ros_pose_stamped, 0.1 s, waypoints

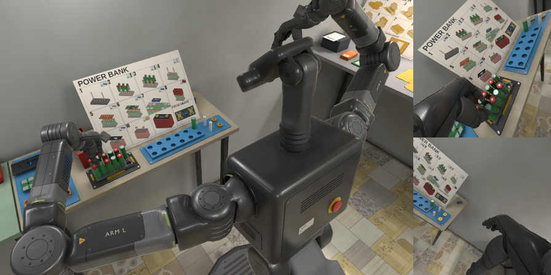R 360 -298 339, 0 0 -100, 100 0 0, 96, tips 15 -12 123, 21 106 124, 4 106 125, -13 107 122, -28 104 102. L 510 365 97, 0 0 -100, -85 53 0, 8, tips 15 -30 124, 15 -63 125, 7 -45 63, -10 -42 56, -22 -42 51. Base. Camera -220 412 761, 62 -40 -67, -56 -83 -2
right_pose: {position: {x: 0.3598, y: -0.2980, z: 0.3392}, orientation: {x: -0.707, y: -0.707, z: 0.000, w: 0.001}}
right_gripper: {position: 0.0960}
right_thumb: {thumb_x: 0.0149, thumb_y: -0.0120, thumb_z: 0.1231}
right_index: {index_x: 0.0211, index_y: 0.1057, index_z: 0.1242}
right_middle: {middle_x: 0.0039, middle_y: 0.1063, middle_z: 0.1253}
right_ring: {ring_x: -0.0125, ring_y: 0.1067, ring_z: 0.1216}
right_little: {little_x: -0.0281, little_y: 0.1044, little_z: 0.1022}
left_pose: {position: {x: 0.5101, y: 0.3646, z: 0.0974}, orientation: {x: -0.485, y: 0.874, z: 0.001, w: 0.000}}
left_gripper: {position: 0.0084}
left_thumb: {thumb_x: 0.0147, thumb_y: -0.0303, thumb_z: 0.1240}
left_index: {index_x: 0.0155, index_y: -0.0627, index_z: 0.1251}
left_middle: {middle_x: 0.0069, middle_y: -0.0447, middle_z: 0.0626}
left_ring: {ring_x: -0.0101, ring_y: -0.0417, ring_z: 0.0562}
left_little: {little_x: -0.0219, little_y: -0.0422, little_z: 0.0509}
base: {forward: 0.0000, left: 0.0000, turn_left: 0.000}

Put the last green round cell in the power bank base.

right_pose: {position: {x: 0.3598, y: -0.2986, z: 0.3390}, orientation: {x: -0.707, y: -0.707, z: 0.000, w: 0.001}}
left_pose: {position: {x: 0.5135, y: 0.3201, z: 0.1312}, orientation: {x: -0.485, y: 0.874, z: 0.002, w: -0.001}}
left_gripper: {position: 0.0114}
left_thumb: {thumb_x: 0.0147, thumb_y: -0.0283, thumb_z: 0.1240}
left_index: {index_x: 0.0145, index_y: -0.0657, index_z: 0.1251}
left_middle: {middle_x: 0.0069, middle_y: -0.0437, middle_z: 0.0676}
left_ring: {ring_x: -0.0101, ring_y: -0.0406, ring_z: 0.0625}
left_little: {little_x: -0.0210, little_y: -0.0400, little_z: 0.0571}
base: {forward: -0.0001, left: 0.0003, turn_left: 0.000}
